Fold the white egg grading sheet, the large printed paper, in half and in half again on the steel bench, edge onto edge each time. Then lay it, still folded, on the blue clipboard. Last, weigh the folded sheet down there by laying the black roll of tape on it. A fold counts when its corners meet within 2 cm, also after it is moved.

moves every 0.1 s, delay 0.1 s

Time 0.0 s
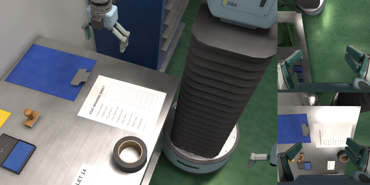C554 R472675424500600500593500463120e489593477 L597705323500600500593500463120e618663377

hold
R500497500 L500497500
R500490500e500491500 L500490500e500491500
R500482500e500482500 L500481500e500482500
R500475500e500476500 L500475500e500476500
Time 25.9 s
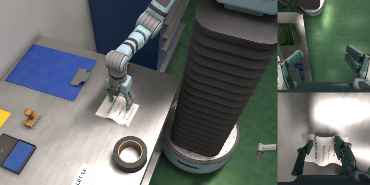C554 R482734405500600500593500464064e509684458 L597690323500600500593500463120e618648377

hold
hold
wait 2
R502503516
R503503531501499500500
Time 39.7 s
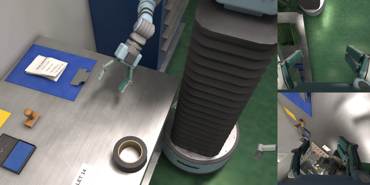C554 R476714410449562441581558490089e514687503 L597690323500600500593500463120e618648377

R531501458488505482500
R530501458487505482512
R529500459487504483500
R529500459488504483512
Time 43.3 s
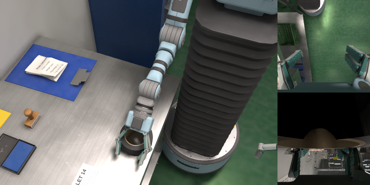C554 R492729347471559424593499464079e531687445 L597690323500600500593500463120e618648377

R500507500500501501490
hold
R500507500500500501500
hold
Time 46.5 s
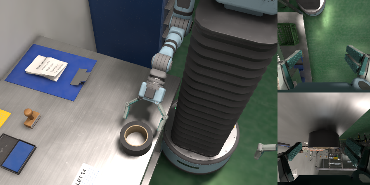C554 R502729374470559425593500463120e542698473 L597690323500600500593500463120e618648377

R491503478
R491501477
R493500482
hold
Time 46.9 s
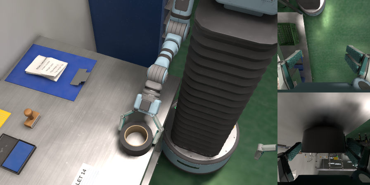C554 R498731364470559425593500463120e538696463 L597690323500600500593500463120e618648377

R499499499
hold
hold
R500500500500500500485
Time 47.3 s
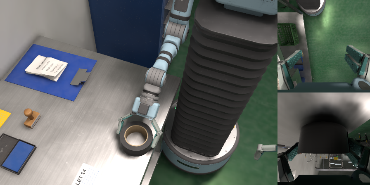C554 R497731362470559425593500463120e537695461 L597690323500600500593500463120e618648377

hold
hold
hold
hold
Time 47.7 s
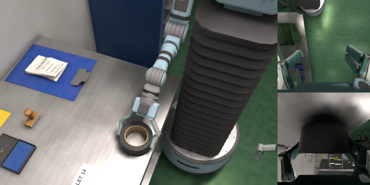C554 R497731362470559425593500463113e537695461 L597690323500600500593500463120e618648377

hold
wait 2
R492487507500502500500
R484475514500504500500
R480470517500506500500
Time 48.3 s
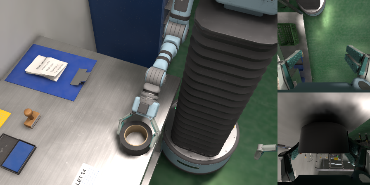C554 R496729363469559425592500462113e536695462 L597690323500600500593500463120e618648377

R479472518499506500500
R475476522499507501500
R471484525500509501500
R466491529500511501500
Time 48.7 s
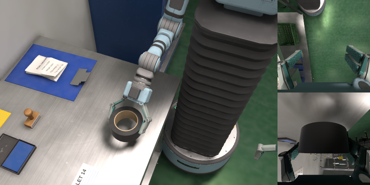C554 R487718371463559428589499454113e530695468 L597690323500600500593500463120e618648377

R463497532500511501500
R461500534500511501500
R461500534500512501500
R461499535500512501500
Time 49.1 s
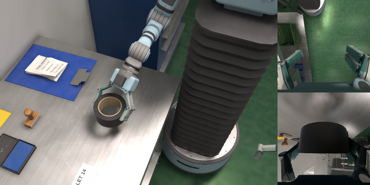C554 R472716384453559434581499441113e519693478 L597690323500600500593500463120e618648377

R461499535501512501500
R462500535501512500500
R462500535500512500500
R462500535500511501500
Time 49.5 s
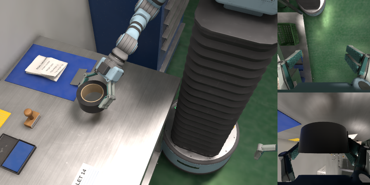C554 R455717399442559444570499428113e507687489 L597690323500600500593500463120e618648377

R462499534501511501500
R461499535501512501500
R462499535501512501500
R463499534500512501500
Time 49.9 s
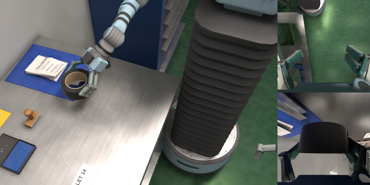C554 R438717414434559454557499418113e498678497 L597690323500600500593500463120e618648377

R463499534500511501500
R462500535501511501500
R463500535501512500500
R463499535500512500500
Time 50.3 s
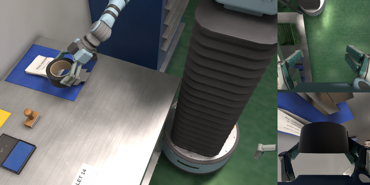C554 R422717429427559465543499410113e491670501 L597690323500600500593500463120e618648377

R463498535500512501500
R463499535501511501500
R465499533501511501500
R479498521
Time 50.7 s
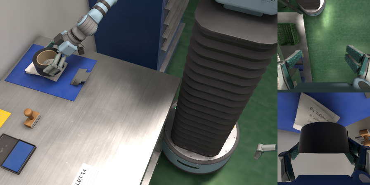C554 R405718444423559477528499404113e487666500 L597690323500600500593500463120e618648377

R494498507500503501500
hold
R501498500
hold
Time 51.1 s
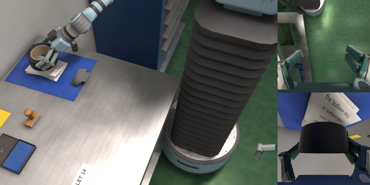C554 R400718449421559483521500402113e487665499 L597690323500600500593500463120e618648377

hold
hold
hold
hold
R501508500
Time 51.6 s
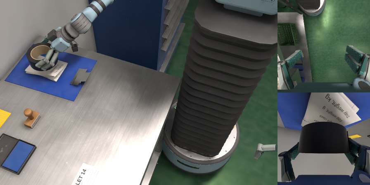C554 R400718449421559483521500402113e487665499 L597690323500600500593500463120e618648377

R501519500
R501522500
R501519500
R501515500
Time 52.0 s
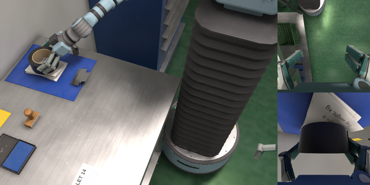C554 R400724449421558482521500402113e489670495 L597690323500600500593500463120e618648377

R501511500
R502505501
hold
hold
